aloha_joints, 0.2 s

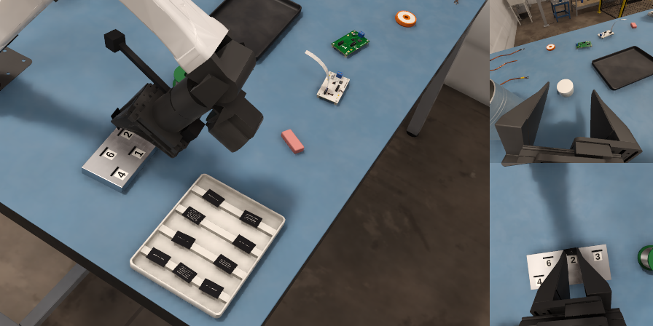R joints 6 36 87 88 85 0, 310 -259 50, -51 3 -86, -7 99 7, 20. L joints -59 -37 164 29 29 97, 280 335 107, 85 -29 -45, -44 -85 -29, 75. Camera 743 -930 919, -20 61 -76, 87 47 15
[-1.026, -0.643, 2.870, 0.511, 0.507, 1.698, 1.00, 0.107, 0.621, 1.515, 1.531, 1.488, -0.004, 0.26]

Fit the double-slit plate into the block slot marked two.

[-1.026, -0.643, 2.870, 0.511, 0.507, 1.698, 1.00, 0.107, 0.631, 1.514, 1.529, 1.488, -0.006, 0.25]
